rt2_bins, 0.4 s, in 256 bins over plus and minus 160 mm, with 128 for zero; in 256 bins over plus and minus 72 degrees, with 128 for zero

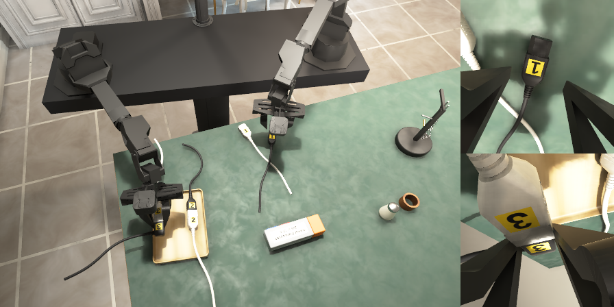R 690 -188 875, 59 -1 -81, 0 100 -1, 25. L 418 180 867, 1 -1 -100, 26 97 0, 46. Camera 967 -32 1644, -52 6 -85, 13 99 -1

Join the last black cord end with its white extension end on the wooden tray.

0 129 128 126 128 128 128 175 128 128 124 128 128 128 78
